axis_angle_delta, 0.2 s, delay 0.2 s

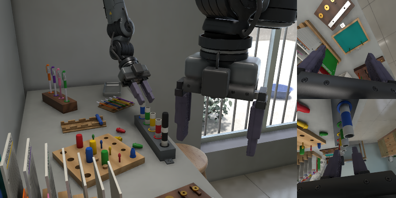R 59 -326 118, 39 66 -64, -86 52 0, 28. L 463 -12 239, 0 0 -100, 0 100 0, 94. Base. Camera 860 63 442, -85 -40 -34, -43 90 1

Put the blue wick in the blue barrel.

right position: 0.6 -1.9 1.0; rotation: -0.84 0.52 -0.15 15.8
left position: 0.0 0.0 0.0
base: 0.0 0.0 0.0
